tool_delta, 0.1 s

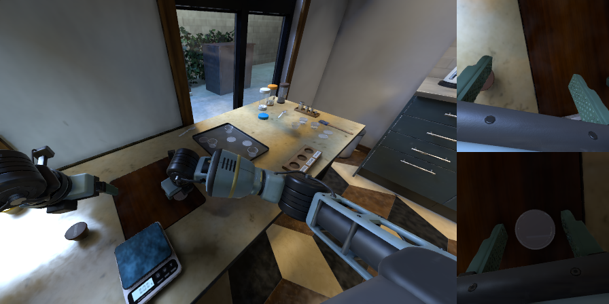R -185 470 353, -32 90 29, 68 1 73, 68. L -378 363 252, -16 87 46, 95 1 31, 96. Base. Head -17 39. Camera 496, 0 63 78, 100 0 0

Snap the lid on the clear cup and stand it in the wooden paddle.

R497500510500500500500 L500500500
